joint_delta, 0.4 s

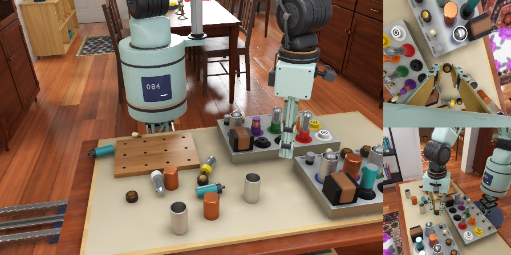R joints -22 45 99 0 35 143, 782 308 119, 2 0 -100, 86 -51 2, 28. Torso joints 154. Base. Camera 1453 -40 617, -85 12 -52, 16 99 -3

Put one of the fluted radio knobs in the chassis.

R444459575505475551491 B500500500
